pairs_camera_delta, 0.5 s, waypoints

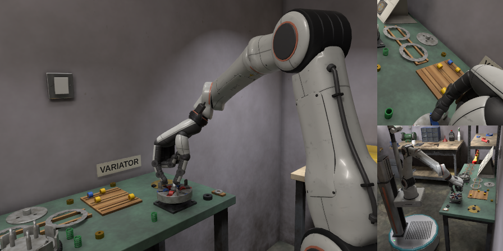R -55 164 847, -1 100 -8, -95 2 30, 8, tips 30 45 177, 30 86 176, 9 62 105, -14 56 94, -30 54 88. Camera 370, -3 -99 -14

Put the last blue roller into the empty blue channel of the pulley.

position x=-71 y=-25 z=+5 rotation rx=-1.7 ry=+29.3 rz=+5.7 grip=-1 thumb thumb_x=+0 thumb_y=+0 thumb_z=+0 index index_x=+0 index_y=-2 index_z=+1 middle middle_x=+0 middle_y=-1 middle_z=+1 ring ring_x=-1 ring_y=+0 ring_z=+1 little little_x=+1 little_y=+0 little_z=+0
